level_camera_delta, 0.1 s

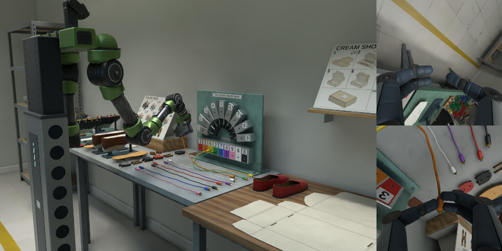R -44 415 2025, -14 97 19, -97 -10 -20, 3, tips 0 -9 125, 12 10 130, -12 12 131. L -915 423 2275, -39 88 26, -84 -46 29, 23, tips 0 20 130, 12 -19 130, -12 -19 130. Base. Camera 564, 0 17 99, 100 1 0

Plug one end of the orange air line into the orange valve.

R518492486497524496497t500515490i500485491m500484490 L500500500500500500501t500500500i500500500m500500500 B500500500
